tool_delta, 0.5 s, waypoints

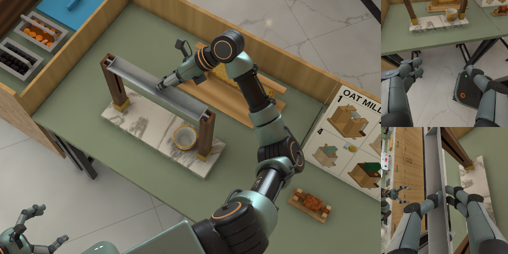R -77 1049 583, -73 67 -11, 46 60 65, 0, tips 0 -8 145, 12 7 147, -12 8 146. L -375 1169 221, 54 62 56, 70 4 -71, 86, tips 0 52 145, 12 -51 147, -12 -50 147. Base. Camera 1365, 0 92 40, 100 0 0

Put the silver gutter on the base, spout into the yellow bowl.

R453569577500500499501t500524486i500479489m500481490 L500500500500500500501t500500500i500500500m500500500 B500500500
